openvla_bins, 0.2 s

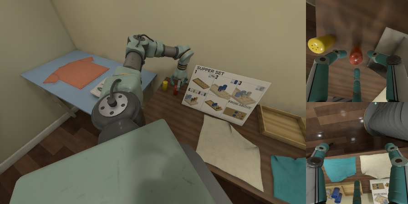R 428 305 164, 0 64 76, -42 -69 59, 142, tips 0 -82 147, 71 41 147, -71 41 147. L 184 -121 768, 0 64 77, 94 -25 21, 58, tips 0 37 147, 32 -19 147, -32 -18 146. Base. Head 65 50. Camera 602, 0 -64 -77

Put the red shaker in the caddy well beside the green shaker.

128 128 128 128 128 128 255 128 128 128 128 128 128 128 128 128 128 134 135 128 128 128 104 128 128 128 128 128 128 128 128 128 128 128 128 128 128
